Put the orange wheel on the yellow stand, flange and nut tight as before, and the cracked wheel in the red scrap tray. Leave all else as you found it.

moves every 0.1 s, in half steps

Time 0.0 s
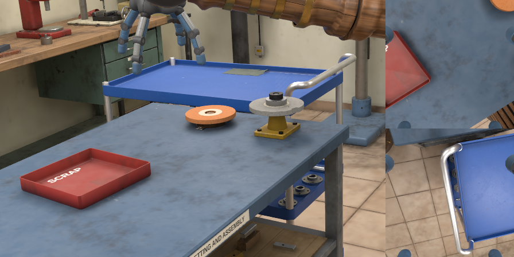C518 R587568727487599505498495600195t500390679i609500679m500609679r391500679e698515710 L470575638496599513546490588196t500610679i610500679m500390679r390500679e485520526

R504498499 L504498499t500499500i499500500m500501500r501500500
R492506479503504503500t500506500i494500500m500494500r506500500 L494504487501496504500t500494500i494500500m500506500r506500500
R478520450508512508500t500512500i489500500m500489500r511500500 L481512468505488511500t500488500i488500500m500512500r512500500
R466528428512520513500t500511500i489500500m500489500r511500500 L468520449509478516500t500489500i488500500m500512500r512500500
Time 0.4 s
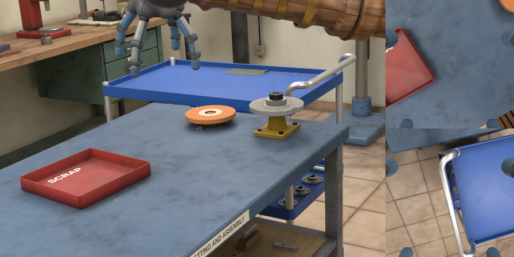C518 R583571720484598510504491600182t500399679i601500679m500601679r399500679e698516710 L467577634490598515541491591182t500601679i601500679m500399679r399500679e485520522

R463530417513526519500t500509500i489500500m500489500r511500500e491494498 L460528434510468520500t500491500i496500500m500504500r504500500
R460532413510530520500t500506500i489500500m500489500r511500500e483492498 L454532429511462518500i496500500m500504500r504500500
R461532415505530519500t500505500i489500500m500489500r511500500e469498500 L454530429511460511500t500499502i489500502m500510502r511500502
R459534418498530517500t500505500i489500500m500489500r511500500e459506503 L452532430508462508500t500505500i498500500m500502500r502500500
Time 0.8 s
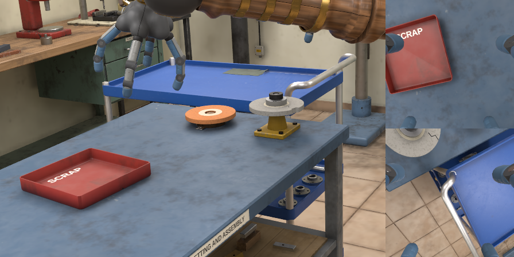C518 R573578702474594521528486595161t500408679i588500679m500588679r412500679e695514709 L455584619474595517514486598169t500596680i592500680m500407680r408500680e488521505

R460534420492530515500t500507500i489500500m500489500r511500500e449514503 L453532434508466506500t500500499i500500499m500500499r500500499
R460534420485530512500t500508500i489500500m500489500r511500500e443518503 L459528441507472504500t500492501i490500501m500511501r510500501
R460532420480530510500t500508500i489500500m500489500r511500500e440522502 L468522449505478505500t500498499i502500499m500499499r498500499
R459532418482528509500t500508500i489500500m500489500r511500500e438522500 L480512466503486503500t500500499
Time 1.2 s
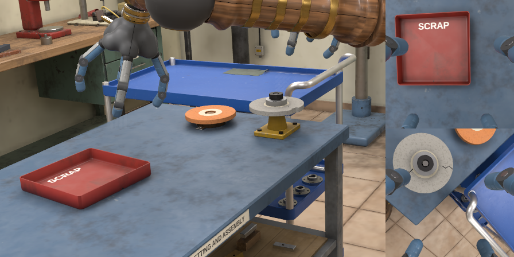C518 R563586685471594517551500586139t500417679i575500679m500575679r425500679e683516710 L446591607468593516495481598163t500593680i590500680m500411680r410500680e491525494

R462532419486526510500t500509500i489500500m500489500r511500500e435526499 L494502487t500503499i507500499r493500499
R463530423488522509500t500509500i488500500m500488500r512500500e437522496
R466528428492518508500t500509500i488500500m500488500r512500500e438516492
R476520450496512507500t500509500i488500500m500488500r512500500e454510492
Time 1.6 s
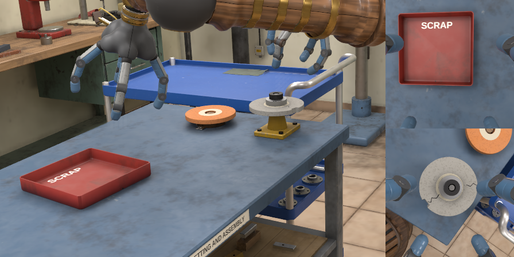C518 R554593668468594515564509576114t500428679i561500679m500561679r439500679e669519709 L446591606468593516494481598170t500595679i595500679m500406679r405500679e491525493

R492508477t500511500i487500500m500488500r513500500e481508497
Rt500512500i487500500m500487500r513500500 L504496499
Rt500512500i487500500m500487500r513500500
Rt500513500i494500500m500493500r506500500
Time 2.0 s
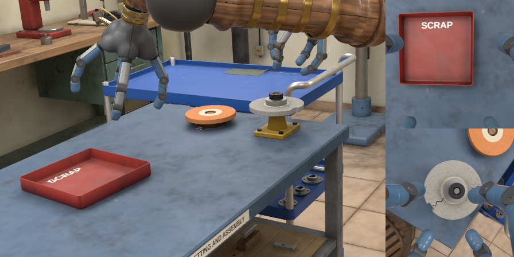C518 R554593667467593515565510576085t500442679i547500679m500547679r453500679e667520708 L446591606468593516494481598170t500595679i595500679m500406679r405500679e491525493

Rt500513500i494500500m500494500r506500500
Rt500513500m500496500
R504496499t500503499i492500498m500493498r508500498 L504496499
Rt500510496i482500494m500482494r518500494
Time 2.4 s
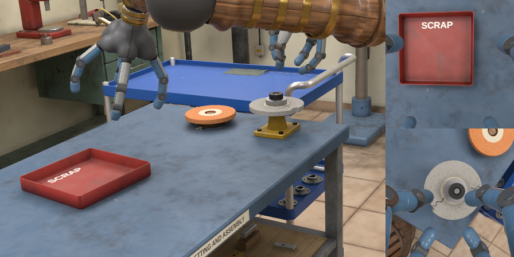C518 R553593667467593515564510576067t500455679i542500679m500542679r458500679e667520708 L446591606468593516494481598170t500595679i595500679m500406679r405500679e491525493

Rt500503499i497500499m500498499r503500499
Rt500509498i493500497m500493497r507500497
Rt500499502i509500503m500509503r491500503
R499504502499500496500i501500502m500501502r499500502
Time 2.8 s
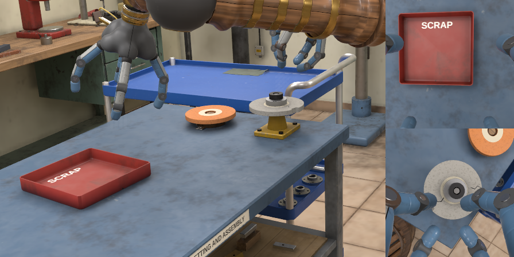C518 R554593667467593515564510576053t500462677i534500676m500534676r466500676e667520708 L446590606468593516494481598170t500595679i595500679m500406679r405500679e491525493

R485524512494500485500t500501502i502500503r498500503
R469544525489500476500t500504501m500498501
R464552528486500471500t500505500
R467550525485500469500t500503499i495500499m500496499r505500499
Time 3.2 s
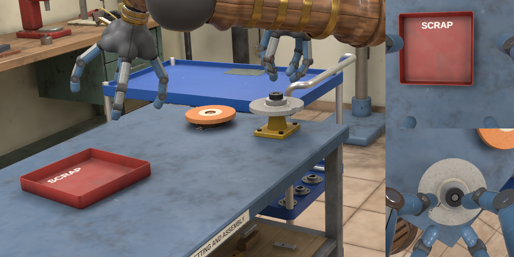C518 R547603672486599506566505575053t500464679i536500679m500536679r464500679e657526707 L446591606468593516494482598170t500595679i595500679m500406679r405500679e491525493

R473554522488500472500t500501500i499500500m500499500r501500500e428536478
R479558516490500478500t500503500i497500500m500497500r503500500e439536479 L505496497
R492550508494502487500t500503499i496500498m500497499r504500498
R501536502t500509496i486500494m500487495r514500494
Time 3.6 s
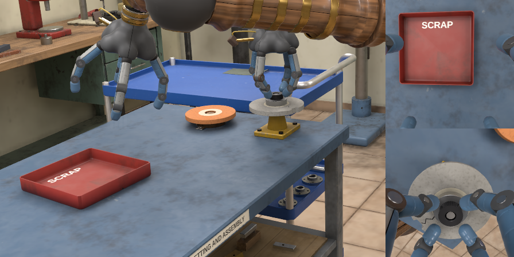C518 R544615675501600499567500575046t500467678i532500678m500532678r468500678e644534703 L446591606468593516494481598170t500595679i595500679m500406679r405500679e491525492

R504516499502500501500t500502499i497500499m500497499r503500499
R504504499t500506498i492500497m500492497r508500497
Rt500508497i487500494m500487494r513500494
Rt500510496i485500493m500485493r515500493
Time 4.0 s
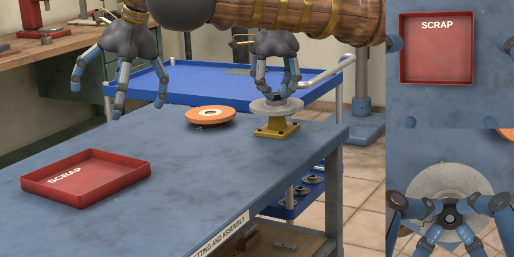C518 R544616675500600500566500575033t500474676i526500676m500527676r474500676e644535703 L446590606468593516494481598170t500595679i595500679m500406679r405500679e491525492

Rt500515492i476500486m500476486r524500486
Rt500516490i472500483m500473483r528500483
Rt500516491
Rm500473484
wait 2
R502496499500488500500i473501484r527501484
R502496499500476500500
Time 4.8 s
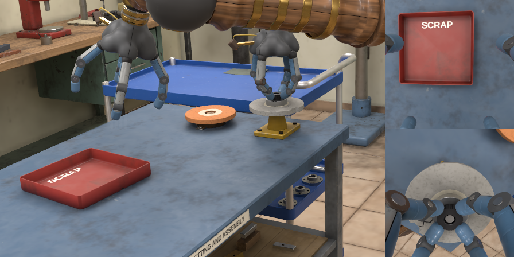C518 R544616675500600500564500577031t500475675i525500675m499526675r474499675e644535703 L446590606468593516494481598170t500595679i595500679m500406679r405500679e491525492

R502496499500468500500
R503494497500462500500e498502499
R503494497501454502500i475496485m505474485r528505483
R504496499501444502500i474494484m507474484r528507483
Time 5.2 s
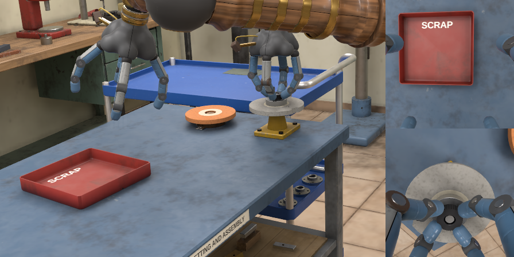C518 R544616675500600500540500592031t500475675i524505675m494526675r475495675e644536703 L446591606468593516494481598170t500595679i595500679m500406679r405500679e491525492

R504494499500430500500i474491484m510473484r528510483e493508498
R502494499500420500500
R502496499500412500500i474491484r527510483e493508498
R502496499500408500500
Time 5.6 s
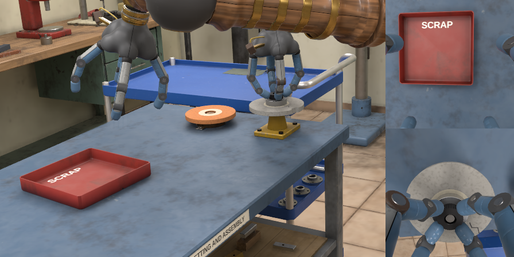C518 R544616675500600500483500598031t500475675i526500676m500526675r475499675e645537704 L446590606468593516494481598170t500595679i595500679m500406679r405500679e491525492

R499496498500406500500i472496483m503474484r526506484e491508496
R499496498500406500500
R499496498500406500500e491508496
R501496498500406500500
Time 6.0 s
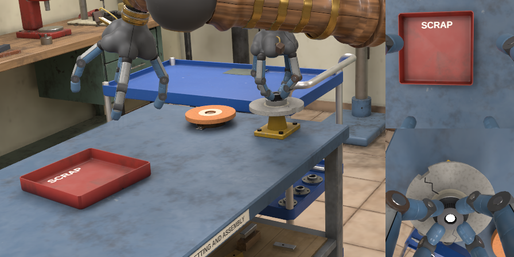C518 R544616675500600500422500563031t500475675i526498676m502526675r476501675e645539704 L446591606468593516494481598170t500595679i595500679m500406679r405500679e491525492

R501496498501406502500i471499482m500474484r526503484e496510499
R501496498501408502500
R501496496500408500500e491506496
R501496496500406500500
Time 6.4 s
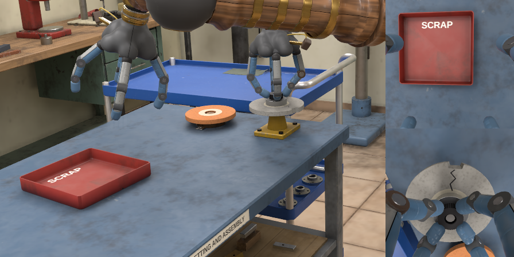C518 R544616676500600500400500497031t500475675i526499676m502526675r476501675e645541704 L446590606468593516494481598170t500595679i595500679m500406679r405500679e491525492

R501496496500406500500e495502497
R501496496500408500500
R503496495500408500500
R503496497501406502500i471500482m499474484r526503484e493506498
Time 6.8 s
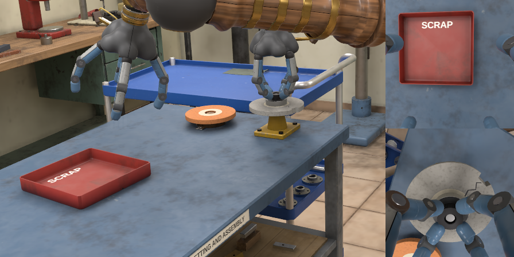C518 R544616676500600500421500439031t500475675i526499676m502526675r476501675e644542704 L446591606468593516494481598170t500595679i595500679m500406679r405500679e491525492

R503496497501406502500
R503496497500406500500e498504499
R503496497500406500500
R503496497500408500500e498504499
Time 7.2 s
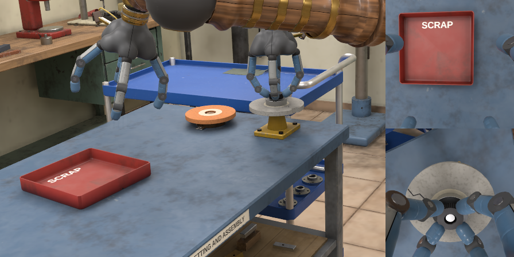C518 R544616675500600500481500402031t500475675i526500676m501526675r476500675e644543704 L446590606468593516494481598170t500595679i595500679m500406679r405500679e491525492

R503496497501408502500
R503496497501406502500e498502499
R504496499500406500500
R504496499500408500500
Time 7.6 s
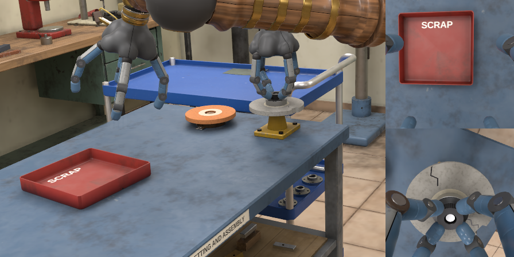C518 R544616675500600500557500418031t500475675i526500676m501526675r476500675e644543704 L446591606468593516494481598170t500595679i595500679m500406679r405500679e491525492

R504496499500408500500e498502499
R504496499500406500500
R504496499500408500500e498504499
R504496499500436500500
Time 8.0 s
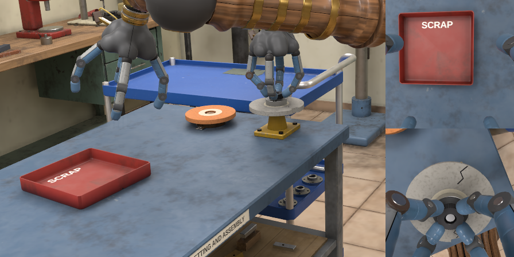C518 R544616675500600500597500475031t500475675i526500676m501526675r476500675e645544704 L446591606468593516494481598170t500595679i595500679m500406679r405500679e491525492

R502496499500474500500
hold
hold
R504496501498498501500t500510495i480500489m500482491r517502491
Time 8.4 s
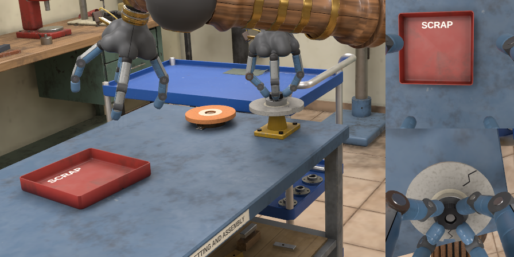C518 R544616675500600500599500486031t500475675i526500676m501526675r476500675e644544704 L446590606468593516494481598170t500595679i595500679m500406679r405500679e491525492

R504496499498496501500t500502499i495500498m500496498r504500498
R502496499500496500500t500499500i501500500m500501500r499500500
R502496499500502500500t500499500i501500500m500501500
R504498499500536500500t500498500i501500500m500501500r499501500
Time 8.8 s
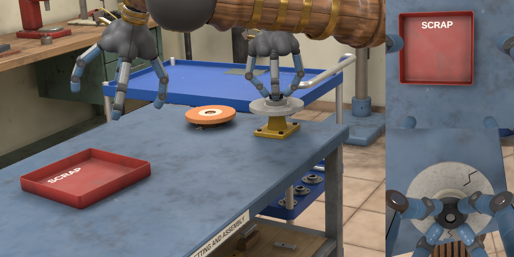C518 R544615675500600500599500484036t500473676i529500677m501528676r473500676e644544704 L446590606468593516494481598170t500595679i595500679m500406679r405500679e491525492

R504498499500574500500t500498499i502500499m500501499r498500499e498498499
R504498499500592500500t500493500i506500500m500506500r493500500
R502498499500594500500t500491502i508500502m499508502r490499502e495494497
R502500499500594500500m499508503
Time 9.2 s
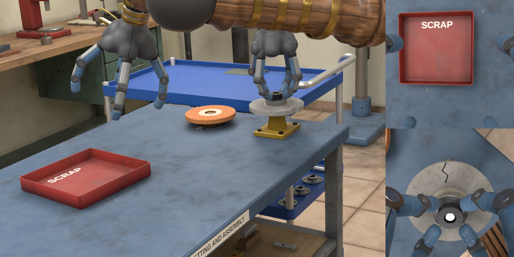C518 R544615675500600500566500425049t500465677i535500677m501534677r466500677e645543704 L446591606468593516494481598170t500595679i595500679m500406679r405500679e491525492

R502498499500596500500t500495502i505500502r494500502
R504498499500596500500t500498501m500503501e498498499
R504498501500594500500t500499501r498500501
R504498501500594500500t500499501e498496499
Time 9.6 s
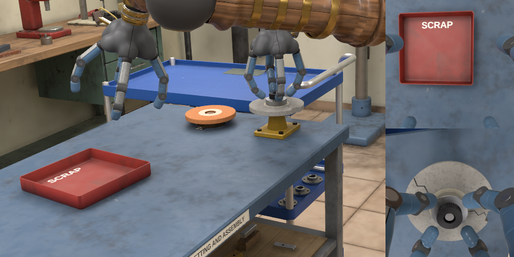C518 R544615675500600500499500400056t500462678i538500679m500538679r462500678e645543704 L446590606468593516494481598170t500595679i595500679m500406679r405500679e491525492

R502498499500594500500m500501500
R502496499500594500500e495496497
R502498499500594500500i501500500
R502498499500594500500e495496497
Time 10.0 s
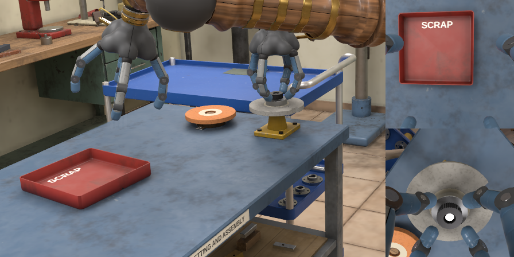C518 R544615675500600500433500426058t500461679i538500679m500538679r462500679e645542704 L446591606468593516494481598170t500595679i595500679m500406679r405500679e491525492

R504498499500594500500
R504498499500594500500e495496497
R504500499500594500500
R502498499500594500500e495498497
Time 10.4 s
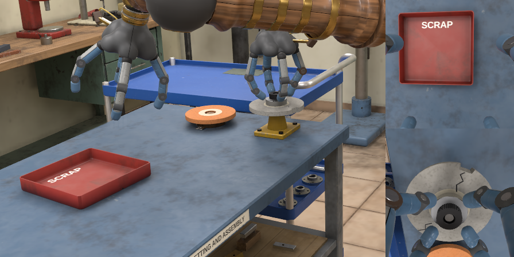C518 R544615675500600500401500489058t500461679i539500679m500538679r462500679e645541704 L446591606468593516494481598170t500595679i595500679m500406679r405500679e491525492

R502498499500594500500
R504498499500594500500e495496497
R504498499498594501500
R502496499501594502500t500504500i496500500m500496500r504500500e495492497
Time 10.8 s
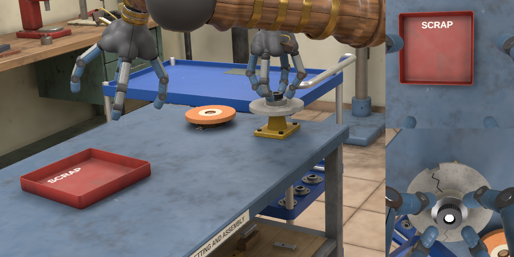C518 R544615675500600500418500557058t500461679i539500679m500538679r462500679e645540704 L446591606468593516494481598170t500595679i595500679m500406679r405500679e491525492

R502498499500594500500t500510500i491500500m500490500r510500500
R502498499500588500500t500512500i489500500m500488500r512500500e495498497
R504500499500556500500t500508500i492500500m500492500r508500500
R504498499501522502500t500504499i494500498m500494498r506500498
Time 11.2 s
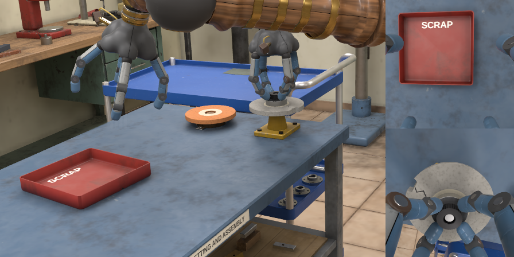C518 R544615675501600500457500590037t500472679i529500679m500528679r471500679e644538704 L446591606468593516494481598170t500595679i595500679m500406679r405500679e491525492

R504498499501508502500t500507496i489500495m500489495r511500495
R504498499500498500500t500510495i486500493m500485492r515500492
R502498499500462500500t500507497i490500496m499489495r511500495e491502496
R502496499500424500500
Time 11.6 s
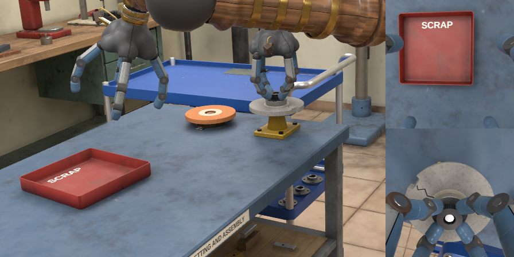C518 R544616675500600500442500582033t500474678i526500677m500526678r473500678e644538704 L446590606468593516494481598170t500595679i595500679m500406679r405500679e491525492

R504496499500408500500t500507497i490500496m500489495r512500495e493508498
R504496499500406500500t500509495i488500494m500487493r514500493
R502496499500404500500t500510495i486499493m500485492r516500492e498506499
R502496499500404500500
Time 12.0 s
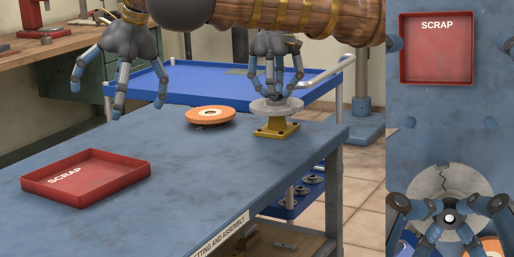C518 R544616675500600500403500523032t500474678i526500677m500526678r474500678e645540704 L446591606468593516494481598170t500595679i595500679m500406679r405500679e491525492

R502496499500406500500m500485493e493510498
R502496499500406500500
R502496499500406500500e498506499
R502496499500406500500
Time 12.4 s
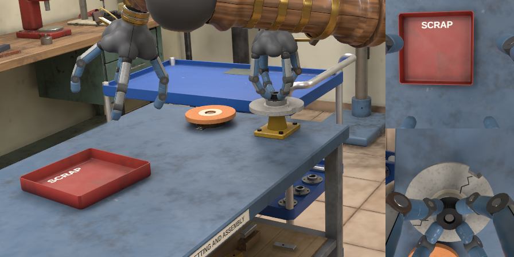C518 R544615675500600500412500453032t500474678i526500677m500526678r474500678e645541704 L446591606468593516494481598170t500595679i595500679m500406679r405500679e491525492

R502496499500404500500e498504499
R502496499500404500500
R502496499501406502500e493506498
R501496498501406502500
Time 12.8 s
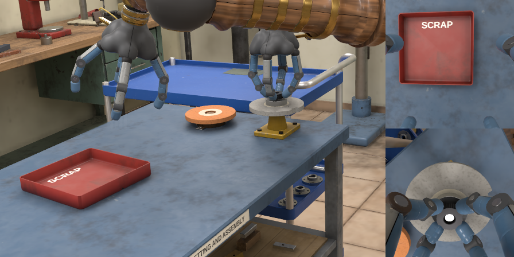C518 R544615675500600500465500406032t500474678i526500677m500526678r474500678e645542704 L446590606468593516494481598170t500595679i595500679m500406679r405500679e491525492

R501496498500406500500e495502497
R502496499500406500500
R502496499500404500500e498504499
R501496498501404502500
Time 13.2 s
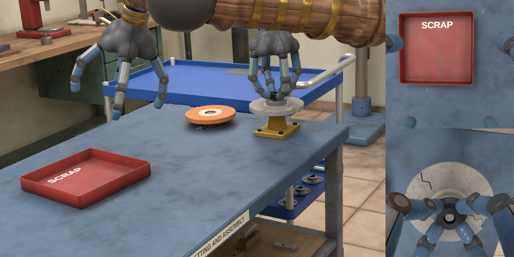C518 R544615675500600500537500407032t500474678i526500677m500526678r474500678e645543704 L446590606468593516494481598170t500595679i595500679m500406679r405500679e491525492

R501496498501406502500e498504499
R501496498500406500500
R501496498500406500500e491504496
R501496498500404500500
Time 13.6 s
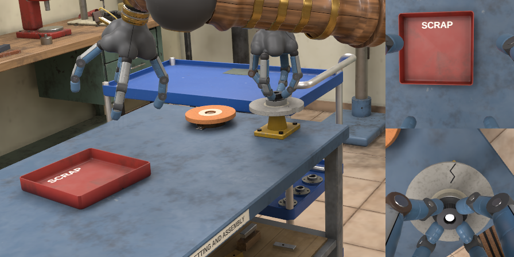C518 R544615675500600500589500454032t500474678i526500677m501526678r474500678e644544704 L446590606468593516494481598170t500595679i595500679m500406679r405500679e491525492

R503496497501412502500e493504498
R503496497501446502500
hold
R501496498498498501500
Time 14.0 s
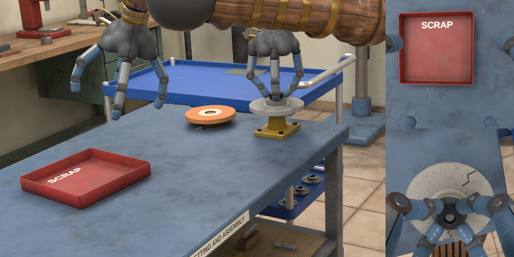C518 R544615675500600500599500486032t500474678i526500677m501526678r474500678e645544704 L446591606468593516494481598170t500595679i595500679m500406679r405500679e491525492

hold
hold
R501496498500498500500t500507497i489500495m499489495r511500495
R503496497500496500500t500503499i496500498m500496498r504500498
